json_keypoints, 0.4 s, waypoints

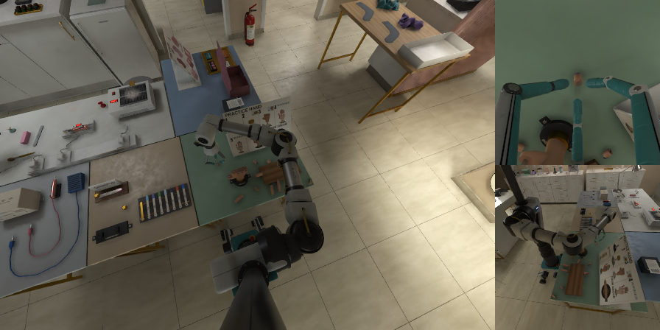R 584 12 73, 0 0 -100, 43 -90 0, 32, tips 0 -22 199, 20 11 199, -20 11 200. Base. Camera 117 -25 1001, 37 -13 -92, -34 -94 0
{"arm": {"points": [584.8, 12.2, 193.1, 573.3, 35.7, 73.1, 595.4, -11.4, 73.1], "thumb": [0.0, -22.0, 199.3], "index": [19.5, 11.3, 199.4], "middle": [-19.5, 11.4, 199.6]}, "base": [0.0, 0.0, 0.000]}

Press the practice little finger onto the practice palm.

{"arm": {"points": [585.3, 12.9, 183.0, 573.9, 37.3, 63.2, 596.1, -10.0, 62.8], "thumb": [0.0, -22.8, 199.7], "index": [19.2, 10.8, 199.0], "middle": [-18.9, 11.3, 199.1]}, "base": [0.0, -0.2, 0.000]}
